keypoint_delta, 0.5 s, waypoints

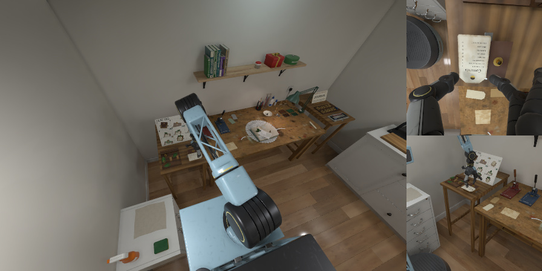R -59 1097 747, 0 100 0, -29 0 96, 67, tips 0 -47 176, 30 124 157, 0 44 178, -30 124 157. Base. Camera 2043, 0 75 66, 100 0 0

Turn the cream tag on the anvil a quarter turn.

R499536501504499495501500504t500500500i500499500m500500500r500500500 B500500500
